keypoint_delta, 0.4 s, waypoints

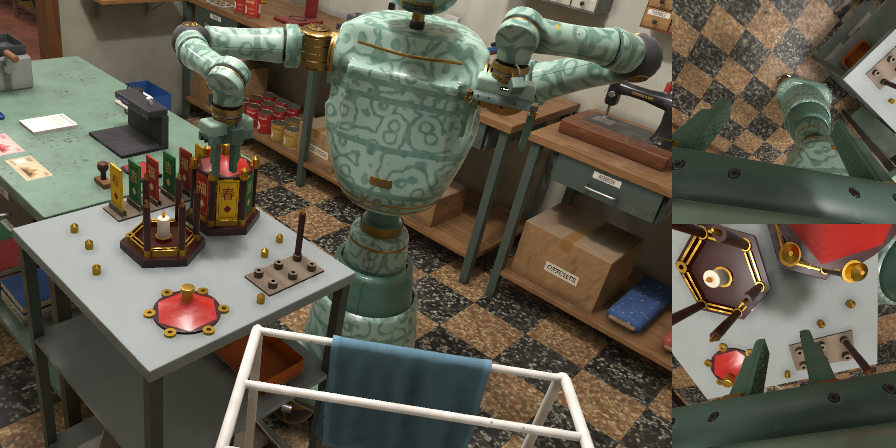R -167 635 1298, 0 100 0, 74 0 68, 35. L 378 444 1201, 0 100 -1, -95 1 30, 110. Base. Camera 852, 7 50 87, 99 -13 0

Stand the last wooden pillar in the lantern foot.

R645528490502500501502500501 L500500500 B500500500
